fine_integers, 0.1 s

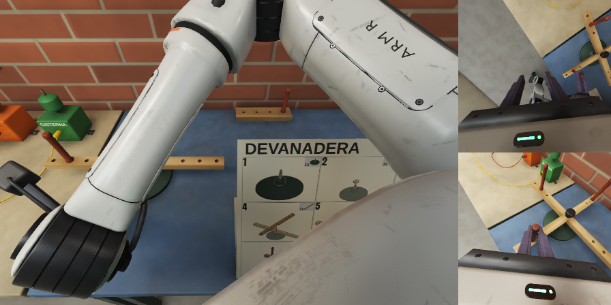R 425 89 140, 68 19 -71, 28 -96 0, 14. L 380 330 345, 0 0 -100, 53 -85 0, 54. Base. Head -31 48. Camera 137 -41 502, 57 -34 -74, -52 -86 0
42535,8893,13974,-27819,-3947,-11563,1368,38040,32980,34453,30165,8705,42,5441,0,0,0,-5419,8393

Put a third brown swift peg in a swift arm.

42532,8894,13963,-27821,-3947,-11562,4168,38040,32979,34452,30166,8705,42,5441,-4,-3,2,-5415,8392
